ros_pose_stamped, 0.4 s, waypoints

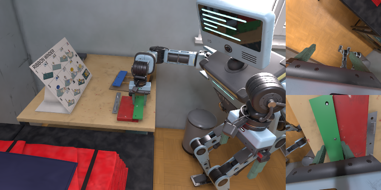R 547 -187 38, 0 0 -100, 94 -34 0, 49. L 443 402 256, 0 0 -100, 0 -100 0, 110. Base. Camera 819 681 698, -26 -79 -56, -96 29 4
right_pose: {position: {x: 0.5468, y: -0.1874, z: 0.0382}, orientation: {x: -0.819, y: -0.574, z: -0.002, w: 0.000}}
right_gripper: {position: 0.0491}
left_pose: {position: {x: 0.4434, y: 0.4021, z: 0.2555}, orientation: {x: -1.000, y: 0.000, z: 0.000, w: 0.000}}
left_gripper: {position: 0.1100}
base: {forward: 0.0000, left: 0.0000, turn_left: 0.000}

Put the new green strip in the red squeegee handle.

right_pose: {position: {x: 0.5468, y: -0.1874, z: 0.0385}, orientation: {x: -0.819, y: -0.574, z: -0.003, w: 0.001}}
right_gripper: {position: 0.0622}
base: {forward: 0.0001, left: 0.0000, turn_left: 0.000}
